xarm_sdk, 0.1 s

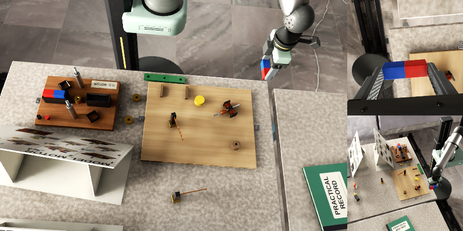R 412 -328 129, -2 0 -100, 2 -100 0, 70. Base. Camera 81 -922 923, 3 44 -90, 100 6 6
arm.set_servo_cartesian([412.2, -328.0, 129.3, 179.8, 1.4, 0.9])
arm.set_gripper_position(538)
base.move(0.0, 0.0, 0.0)

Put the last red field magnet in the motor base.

arm.set_servo_cartesian([412.1, -328.0, 132.5, 179.9, -0.2, -4.6])
arm.set_gripper_position(461)
